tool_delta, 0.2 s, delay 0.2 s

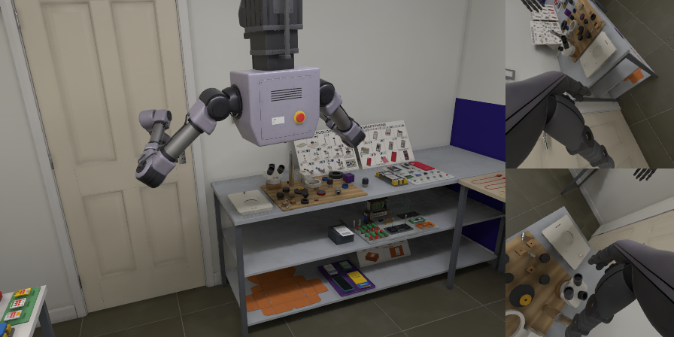R 200 503 1946, 8 91 41, -92 23 -31, 96, tips 15 -12 123, 26 105 124, 5 106 125, -16 106 122, -40 102 103. L -438 504 1648, -37 90 20, -83 -23 -50, 96, tips 15 12 123, 26 -105 124, 5 -106 125, -16 -106 122, -40 -102 103. Base. Camera 1639, -2 33 94, 100 5 0

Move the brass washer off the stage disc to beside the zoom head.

R501501500t500500500i500500500 L501500500500500500500m500500500 B493547556
